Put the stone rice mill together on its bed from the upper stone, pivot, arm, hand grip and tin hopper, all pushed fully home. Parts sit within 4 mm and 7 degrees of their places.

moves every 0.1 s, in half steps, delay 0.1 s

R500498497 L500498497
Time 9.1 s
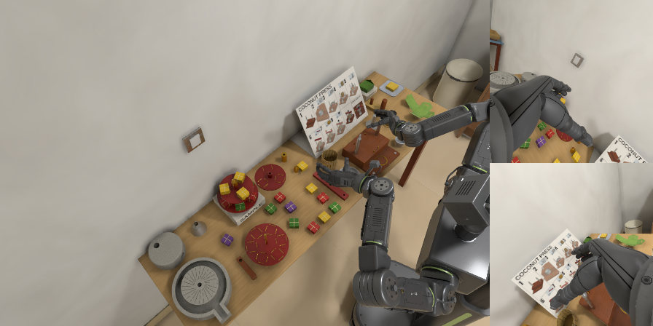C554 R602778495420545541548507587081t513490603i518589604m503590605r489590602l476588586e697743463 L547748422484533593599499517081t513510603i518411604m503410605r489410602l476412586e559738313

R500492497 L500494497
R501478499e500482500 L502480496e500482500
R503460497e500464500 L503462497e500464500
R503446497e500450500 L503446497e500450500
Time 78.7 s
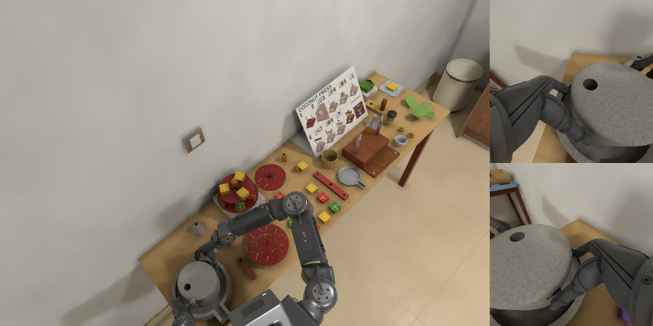C554 R421839369492582443410518539081t512489603i518584606m505590605r492534555l482533550e517776395 L407839332532582548594480471081t513510603i519417606m506411605r491466555l481467549e371781247

R506466506500504500500t500512501i502492499m500488500 L497472505500510500500i503500499
R510446510500506500500t500513500i501493499m500488500 L487450507502516501500i504499499
R520432513501498503500t500512500i501491500m500488500e527472501 L471434507506524506500i504497499
R531428515504486505500t500512500i500487500m500488500 L448428503510534508500i504496498
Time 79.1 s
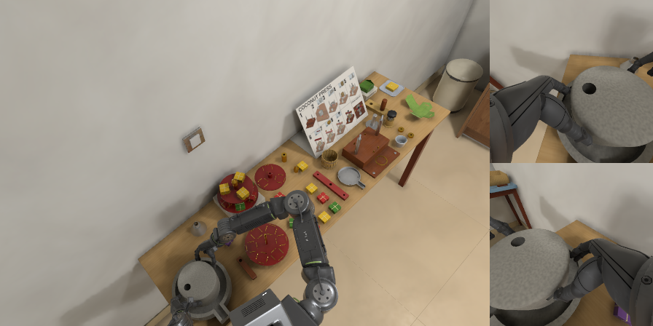C554 R422833370491582444411518541059t513504604i520576605m505575605r492534555l482533550e520772395 L406833333535582546592480466081t513510603i520416606m506411605r491466555l481467549e371777242

R542434514506468506500t500504500i500498500m500499500 L426434498513544509500i503494497
R552450510508452507500t500508500i500497500m500498500r500500499l500500499 L404444493517554511500i499494498
R561468506510438508500t500502500i500496500m500496500r500500501l500499500 L394454490520558513500
R563482505509432509500t500503500i500495500m500495500r500500501 L397462489520554513500i498497499
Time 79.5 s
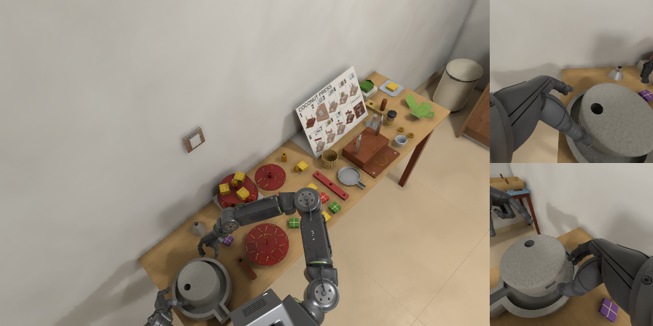C554 R430822373499584446403513522042t513514605i520568606m505568605r492534555l482533549e528773396 L392823333543581540579488440081t513510603i521414605m506411605r491466555l481467549e374774226

R566492504508430511500t500502500i500499500m500499500l500500501 L411468492518546512500
R566504504505430512500t500508499i500497499m500497499r500500499l500501499 L435476494513532509500
R563520505506434510500t500501500i500499500m500499500r499500500l500501500e509524500 L461484497510522508500
R557544504504440509500t500498500e503526499 L483492498e500496504
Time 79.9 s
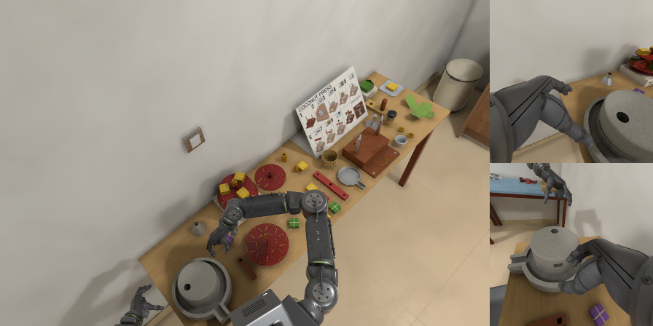C554 R442822374515587454402506481033t513519604i520564605m505564605r492534555l482533550e532778395 L377817331549580536561499420081t513510603i520412605m506411605r491466555l481467549e376774222

R549568502502448508500l500500501
R543592501501456507500
R537606500502462505500 L503500499500500500500
R532604499502468505500
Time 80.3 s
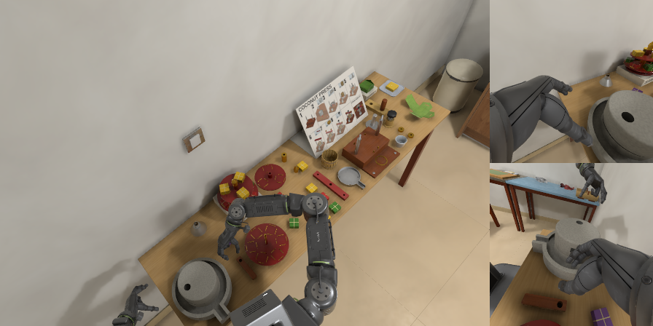C554 R450835375524589461413502451036t512515604i520564606m505564605r491534556l482533550e531786395 L375817331549580536558501419081t513510603i520412605m506411605r491466555l481467549e376773222

R528588499502474505500e487540495
R521564500503482504500r501500500e490522497
R513540501501488503500
R507520499
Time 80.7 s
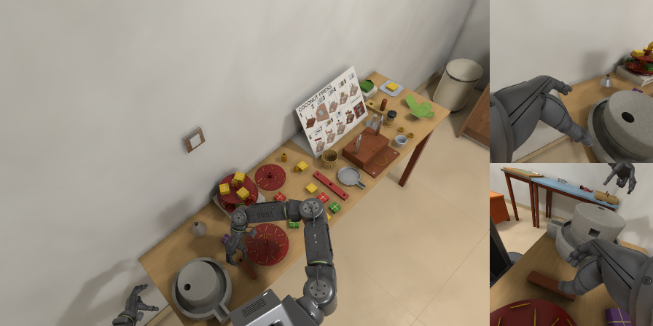C554 R455850375527590466421500438036t512515604i520564606m505564605r492534556l482533550e530791394 L375817331549580536558501419081t513510603i520412605m506411605r491466555l481467549e376773222

R503506499
hold
hold
hold
hold
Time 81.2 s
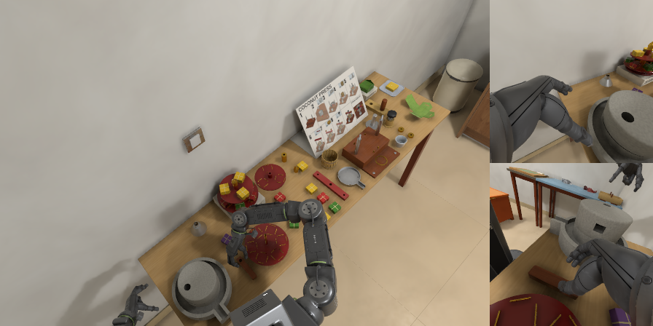C554 R455851375527590466422500437036t512515604i520564606m505564605r492534556l482533550e530792394 L375817331549580536558501419081t513510603i520412605m506411605r491466555l481467549e376773222

R500498500
L501498498
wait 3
R502506501
R502514501502500501500
R503526499
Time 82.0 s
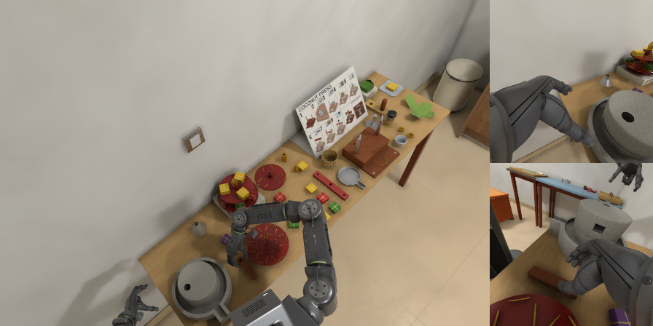C554 R455852375527590466422500437036t512515604i520564606m505564605r492534556l482533550e529792394 L375817331549580536558501418081t513510603i520412605m506411605r491466555l481467549e376773222

R504536497
R506542497502500501500
R507542495
R507536492
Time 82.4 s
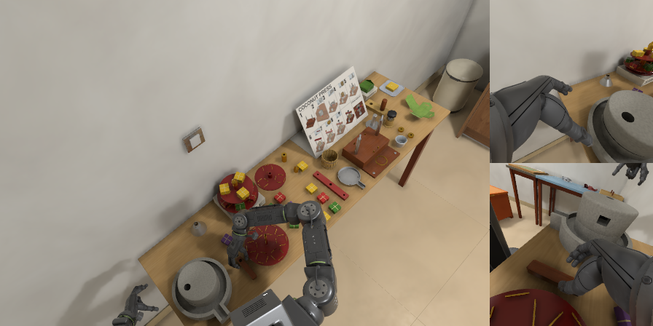C554 R455859375526591467422500437036t512515604i520564606m505564605r492534556l482533550e529796394 L375817331549580536558501419081t513510603i520412605m506411605r491466555l481467549e376773222

R507528492
R506518494
R505510496
R504504497
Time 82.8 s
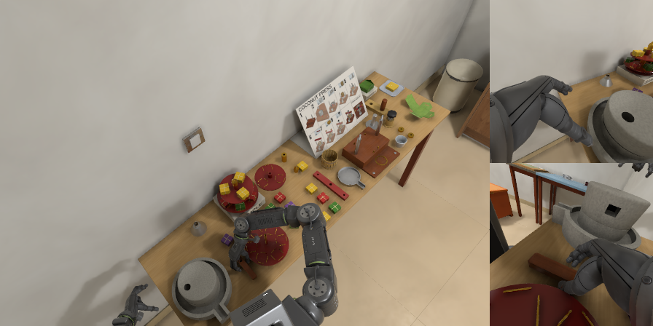C554 R456864374526591467422500437036t512515604i520564606m505564605r492534556l482533550e529798393 L375817331549580536558501419081t513510603i520412605m506411605r491466555l481467549e376773222

hold
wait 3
R504500497
hold
hold
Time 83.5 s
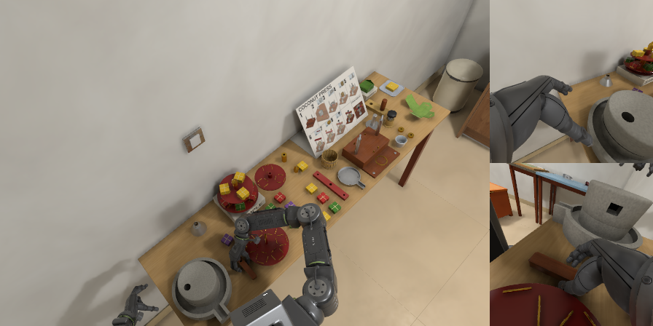C554 R456864374526591467422500437036t512515604i520564606m505564605r492534556l482533550e529798393 L375817331549579536558501418081t513510603i520412605m506411605r491466555l481467549e376773222

hold
Rt500503500i500497500m500498500
Rt500505500i500494500m500495500
hold
Rt500504500i500494500m500495500
Rt500504500i500494500m500496500
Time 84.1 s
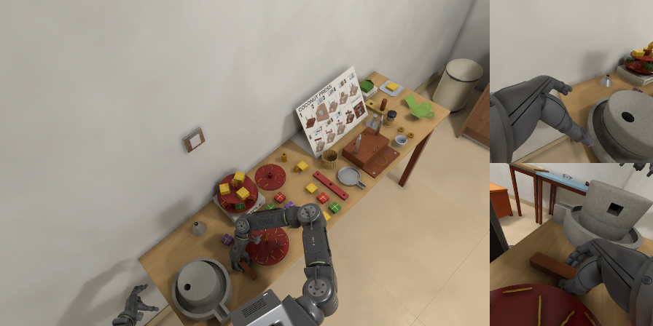C554 R457864374526591467422500437027t513519604i520558606m505559605r492534556l482533550e529798393 L375817331549579536558501418081t513510603i520412605m506411605r491466555l481467549e376773222

Rt500504500i500494500m500496500
Rt500502500i500498500m500496500
Rt500499500m500496500
Rt500502499i500497499m499500500
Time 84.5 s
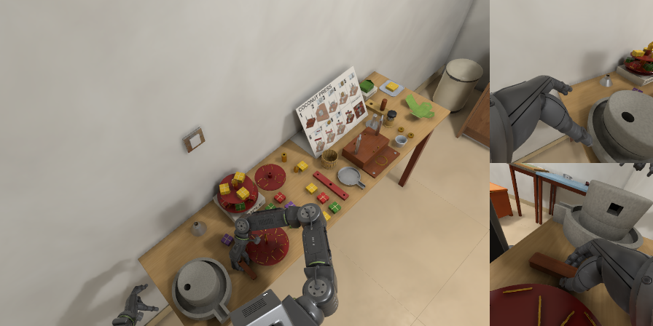C554 R457864374526591467422500437022t512521605i520555606m506556605r492534556l482533550e529798393 L375817331549579536558501418081t513510603i520412605m506411605r491466555l481467549e376773222

Rt501512497i499493498m500497499r500500499l501500499
Rt502521494i498489497m499493497r500500497l501500498
Rt503526492i498487496m500490496
Rt503524492l500500498
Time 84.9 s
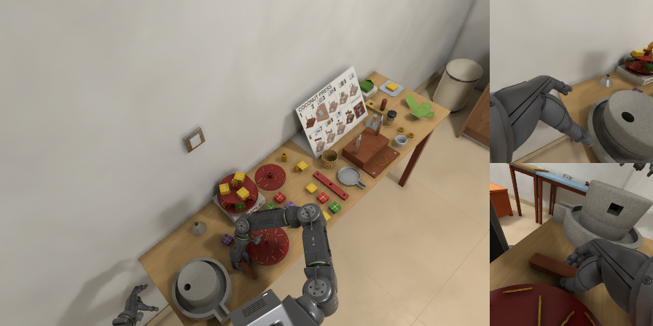C554 R457864374526591467422500437019t512523604i520554606m505555605r492534554l483533549e529798393 L375817331549580536558501419081t513510603i520412605m506411605r491466555l481467549e376773222

Ri498486495m499489496r499500498l500500498
Rt502520494i498487496m499491497r499500498l500500498
Rt502516495i498489496m499493497r500500498l500500498
Rt502517495r500500498l500500498
Ri498490497r500500498
R500498500r500500498l500501498
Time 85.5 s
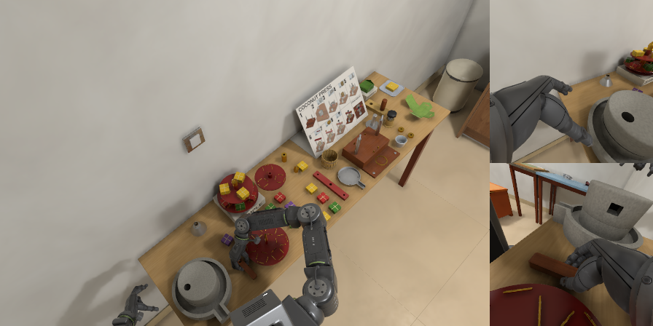C554 R457864374526591467422500437019t512522605i520553606m505555605r492534550l482533545e529798393 L375817331549579536558501419081t513510603i520412605m506411605r491466555l481467549e376773222

R500490500
R501480498
R503464499r500501499l500501499
R501448498500504500500e508472507
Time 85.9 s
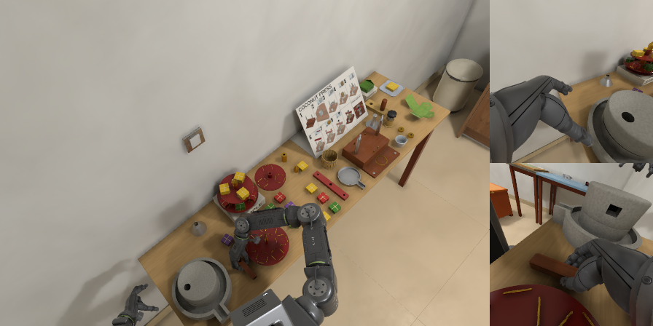C554 R456862374526591467422500437019t512523604i520554606m505555605r492534549l482534544e530796393 L375817331549580536558501418081t513510603i520412605m506411605r491466555l481467549e376773222

R500428500499508497500
R499412502499512497500
R498404504500520500500r500501499
R500406504500528500500t503519494i498488496m500492497
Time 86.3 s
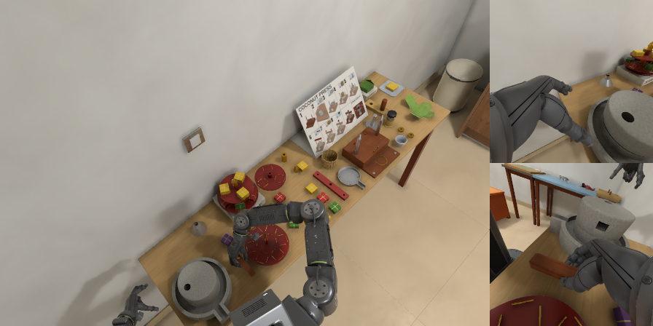C554 R456849374525591466419501441019t512523604i520554606m505555605r492535548l482535543e534789394 L375817331549579536558501418081t513510603i520412605m506411605r491466555l481467549e376773222

R502424505500540500500t503522493i498487496m500491497e547462498
R502446508498550499500t503524491i498486495m500490496e556468494
R503470511497560501500e558474491
R505486512499568502500r499501500e562482486
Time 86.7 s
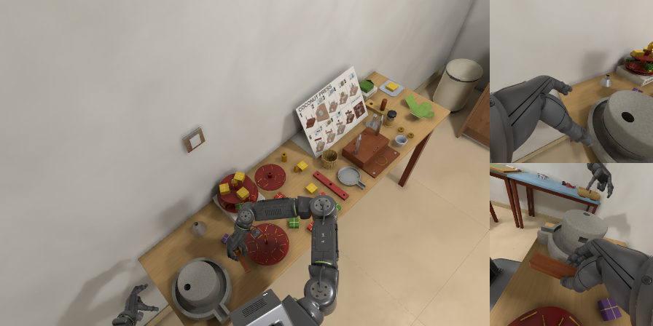C554 R456836375516591461406501465019t512523604i520553606m505554605r492536547l482535543e543783394 L375817331549579536558501418081t513510603i520412605m506411605r491466555l481467549e376773222

R505492512500570500500
R504494509500572500500
R499496506500572500500
R494496503500572500500
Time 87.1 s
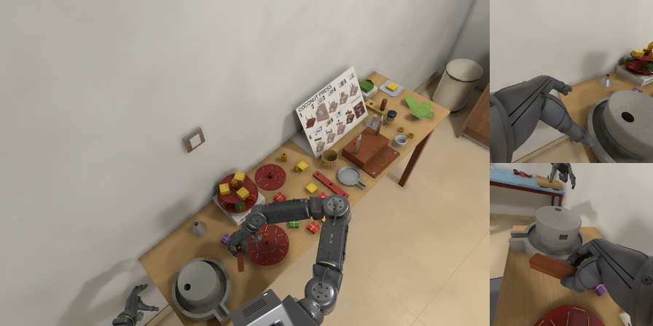C554 R455835378498591458400501508019t512523604i520554606m506555605r491536547l482535543e554780391 L375817331549579536558501418081t513510603i520412605m506411605r491466555l481467549e376773222

R489498499499572502500
R484498496499570502500
R481500494499570502500
R478500495500568500500
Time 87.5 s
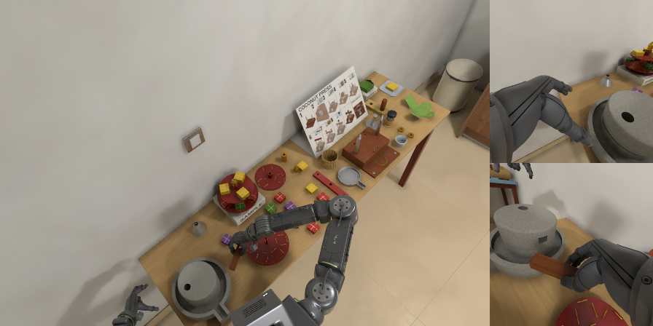C554 R453835378480591463413501550019t512523604i520554606m506555605r491536547l482535543e555780390 L375817331549580536558501418081t513510603i520412605m506411605r491466555l481467549e376773222

R476504494502560501500
R477508492501548503500
R479516488501530503500
R480520487501516503500t502520494i499488496m499491497
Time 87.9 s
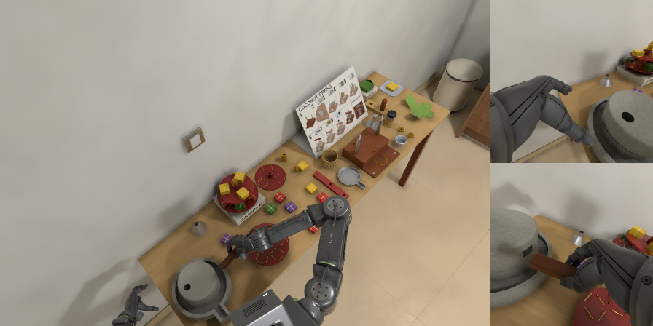C554 R448836377468591472436501576019t512523604i520554606m506555605r491536547l482535543e548784392 L375817331549580536558501419081t513510603i520412605m506411605r491466555l481467549e376773222

R486518488500508500500t502516495i499489496m499493497
R491512491
R497506494t502517495i498490497
R499502497
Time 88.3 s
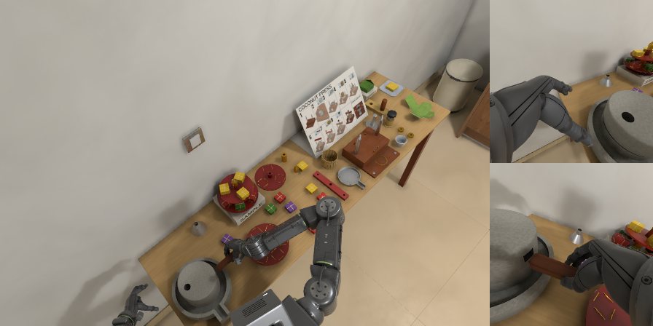C554 R445839375467591474440501580019t512522604i520553606m505554605r491536547l482535543e544787393 L375817331549580536558501418081t513510603i520412605m506411605r491466555l481467549e376773222

hold
hold
R501498498501502503500
R497498496499508506500
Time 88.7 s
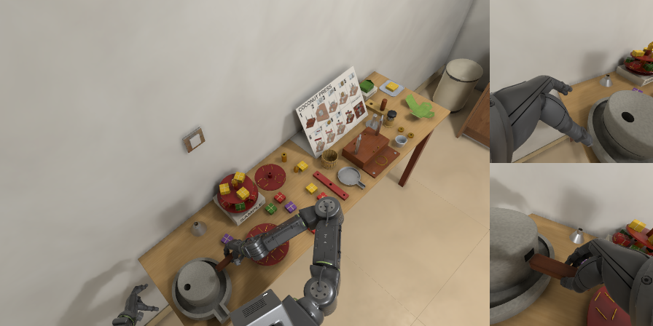C554 R445839375467591474440501580019t512522604i520553606m505554605r491536547l482535543e544787393 L375817331549580536558501419081t513510603i520412605m506411605r491466555l481467549e376773222

R494498494498510508500
R491498491e485500503
R491498491e480496503
R491498491e480496503
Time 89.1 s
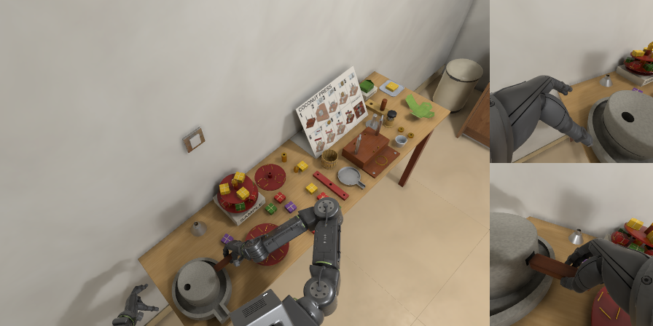C554 R443839374462589475444499583019t512522604i520553606m505554605r491536547l482535543e542787393 L375817331549580536558501419081t513510603i520412605m506411605r491466555l481467549e376773222

R491500491e485502503
R491500491e483504502
R491498491e486508501
R493498492e486504501
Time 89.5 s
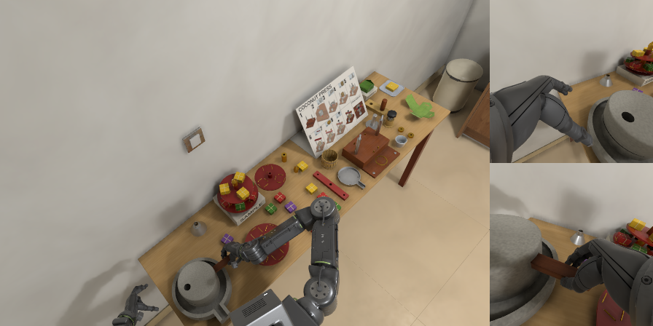C554 R441839372462589475444499583019t512522604i520553606m505554605r491536547l482535543e540788394 L375817331549580536558501418081t513510603i520412605m506411605r491466555l481467549e376773222

R493500492
R491500491
R491498491
R491498491
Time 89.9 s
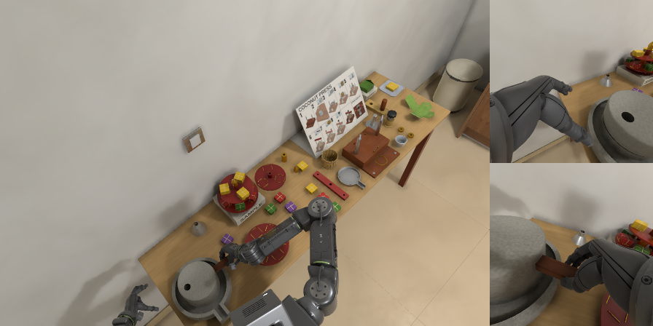C554 R440839371462589475444499583019t512522604i520553606m505554605r491536547l482535543e537788394 L375817331549580536558501419081t513510603i520412605m506411605r491466555l481467549e376773222

R491498491
R491500491
R491500491
R491498491
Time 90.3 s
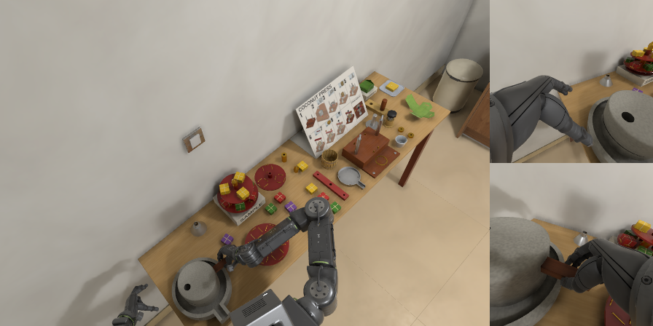C554 R438839370462589475444499583019t512522604i520553606m505554605r491536547l482535543e535789394 L375817331549580536558501419081t513510603i520412605m506411605r491466555l481467549e376773222

R491498491
R491498491
R491498491
R491498491
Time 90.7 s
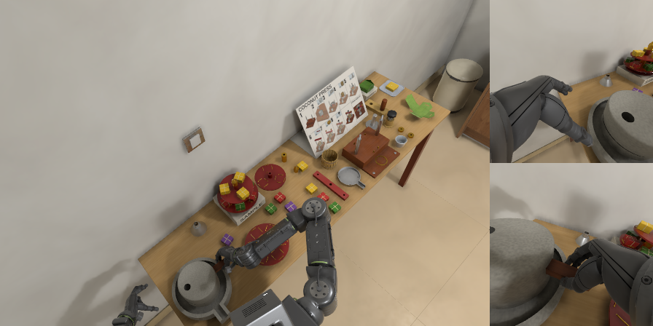C554 R436839368462589475444499583019t512522604i520553606m505554605r491536547l482535543e532790395 L375817331549580536558501419081t513510603i520412605m506411605r491466555l481467549e376773222

R491498491
R491500491
R493500492500500500500t503519494i499489496
R501498498t504521493i499488496m500492497
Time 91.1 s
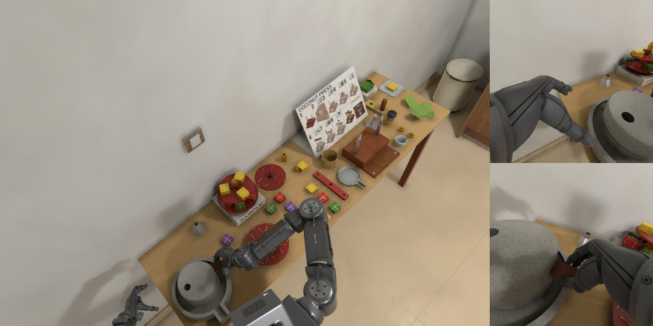C554 R434839367462589475444499583019t511523604i520553606m505555605r491536547l482535543e530790395 L375817331549580536558501418081t513510603i520412605m506411605r491466555l481467549e376773222

Rt505523492i498487495m500491496
hold
R501500498
Rm500491497
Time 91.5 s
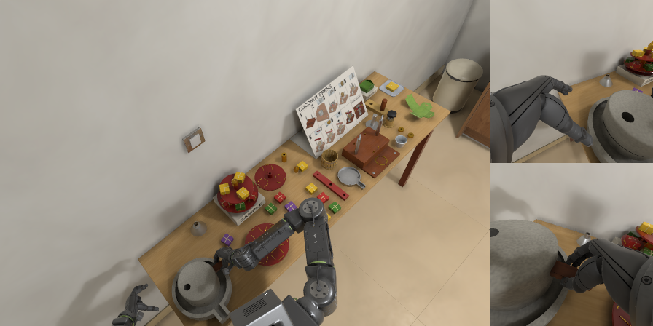C554 R434839367462589475444499583019t511523604i520553605m505554604r491536547l482535543e530790395 L375817331549580536558501419081t513510603i520412605m506411605r491466555l481467549e376773222

hold
hold
R500500500500498500500
R496500503500494500500t505524491i498486495m500490496
R493500508500490500500
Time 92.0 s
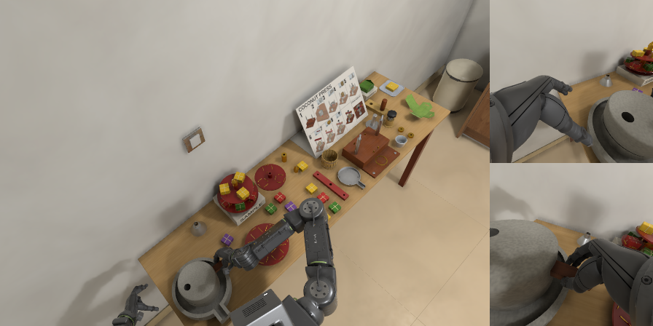C554 R434839367463589475443499582019t511523604i520553605m505554605r491536547l482535543e531790395 L375817331549580536558501419081t513510603i520412605m506411605r491466556l481467549e376773222

R491498509500490500500
R492498507502492501500
hold
hold
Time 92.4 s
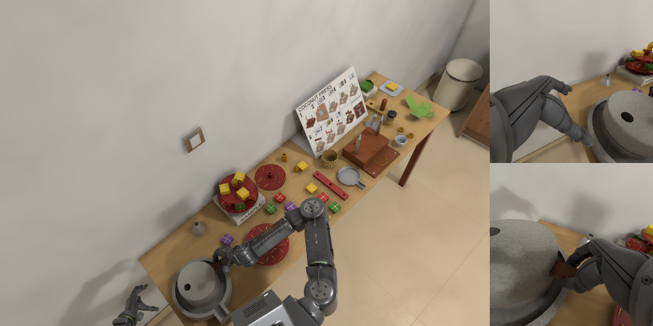C554 R433839369464589473439500579019t511522604i519552605m506553604r491536547l482535543e531789395 L375817331549580536558501418081t513510603i520412605m506411605r491466555l481467549e376773222

hold
hold
Rt506524492i499488496m499492497
Rt503512497i499494498m499496498
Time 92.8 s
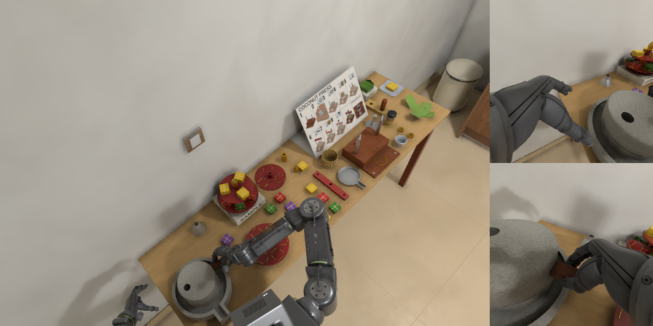C554 R433839369464589473438499579019t511522604i519553605m506554604r491536547l482535543e531789395 L375817331549580536558501419081t513510603i520412605m506411605r491466555l481467549e376773222

Rt500499500i499500500m500499500
Ri499501500m500501500
Rt500499500i500501500m501501500
Rt500499500i500502500m500502500
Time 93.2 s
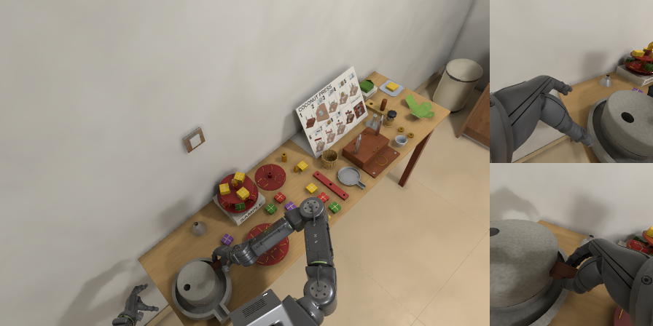C554 R433839369464589473438499579023t511520604i519554606m506555605r491536547l482535543e531789395 L375817331549579536558501419081t513510603i520412605m506411605r491466555l481467549e376773222

Rt500497500i500503500m500503500
Rt501492500i500510500m500509500r500500502l500500502
Rt501488500i501515500m500514500r500498505l500498504
Rt501491500r500499503l500499502
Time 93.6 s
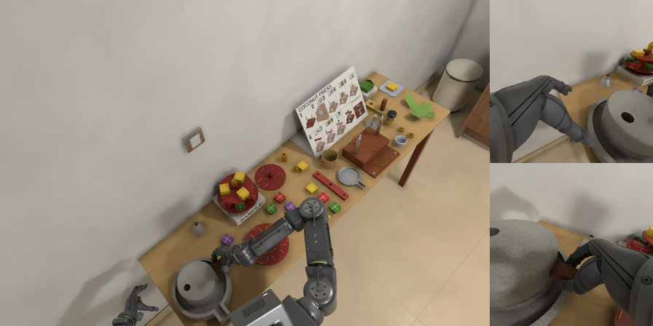C554 R433839369464589473438499579035t511515604i519561606m506562605r491536548l481535544e531789395 L375817331549579536558501419081t513510603i520412605m506411605r491466555l481467549e376773222

Rm499506500r500499504l501499504
Rr500499504l501499503
hold
R502498501l500500501
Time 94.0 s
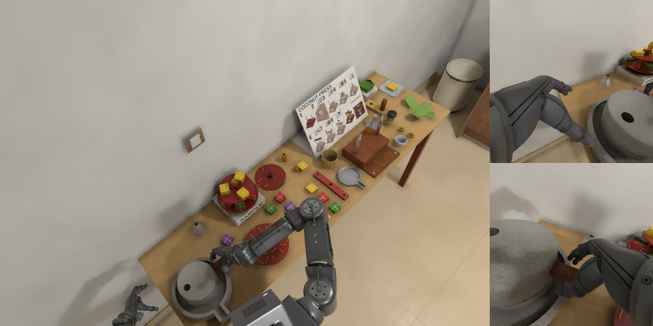C554 R433839369464589473438499579050t512508604i520571606m505570605r491534554l482533549e531789395 L375817331549579536558501418081t513510603i520412605m506411605r491466555l481467549e376773222

R502496501l500500501
R504490500
R506480501
R509466505
